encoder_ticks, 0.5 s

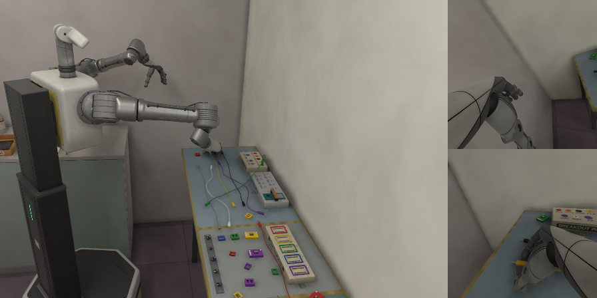R joints 73 46 -95 83 -149 36 -43, 739 -138 8, 26 56 -79, 86 -51 -8, 10, tips 17 32 123, 18 70 124, 7 48 77, -11 44 69. L joints 63 60 -39 124 59 -97 66, 636 224 335, 0 0 -100, -100 0 0, 104, tips 9 10 133, 25 -112 135, 7 -113 135, -11 -113 131. Torso joints 747. Base. Camera -545 -1464 901, 65 63 -42, 71 -70 5
2879,2577,968,2994,355,2457,1561,10,17,32,123,18,70,124,7,48,77,-11,44,69,2762,2729,1600,3457,2720,943,2798,104,9,10,133,25,-112,135,7,-113,135,-11,-113,131,747,0,0,2048

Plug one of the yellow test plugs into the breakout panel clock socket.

2868,2610,987,3053,295,2496,1584,10,17,31,123,18,69,124,6,47,80,-11,44,71,2762,2729,1600,3457,2720,943,2799,104,9,10,133,25,-112,135,7,-113,135,-11,-113,131,747,0,0,2048
